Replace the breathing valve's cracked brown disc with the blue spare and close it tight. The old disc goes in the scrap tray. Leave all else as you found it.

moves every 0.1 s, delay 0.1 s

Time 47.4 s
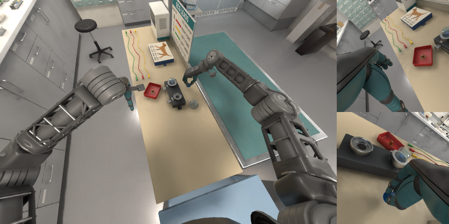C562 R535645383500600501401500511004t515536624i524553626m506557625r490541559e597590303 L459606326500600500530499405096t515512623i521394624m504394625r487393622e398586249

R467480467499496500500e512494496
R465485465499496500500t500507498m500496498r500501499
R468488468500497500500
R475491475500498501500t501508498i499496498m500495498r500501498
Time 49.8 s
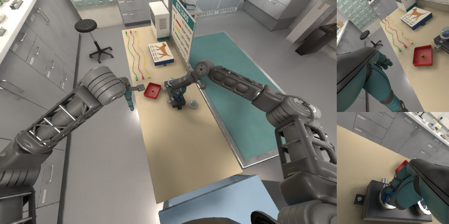C562 R516641355500600500400500504004t515536624i524553625m507557625r490543558e607589298 L460606326500600499530499405096t515512623i521394624m504394625r487393622e398586249

R501500498
R502500499
R503501500
Rm499496499
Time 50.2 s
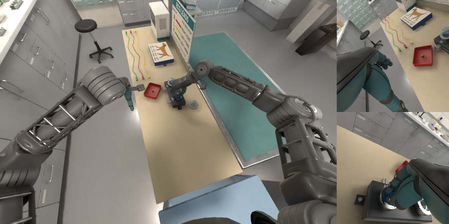C562 R516640355500600500400500504004t515536624i524553625m507557625r490543558e608589298 L459606326500600500530499405096t515512623i521394624m504394625r487393622e398586249

R502501501t501507498m499495498
R501501502t501508498i499496499r500500499
R500500501
R499500501t500506499
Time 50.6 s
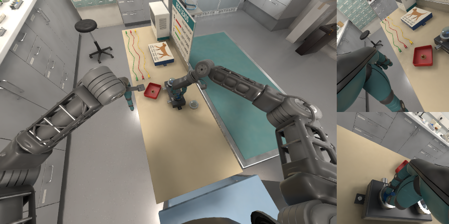C562 R516641355500600500400500504003t515537624i524554626m506557625r490543558e608589298 L459606326500600499530499405096t515512623i521394624m504394625r487393622e398586249

R499500500t500504499m500496499
R500500499t500504499i500497499m500497499
Rt500502500i500499500m500499500
Rt500500499i500502500m500501500
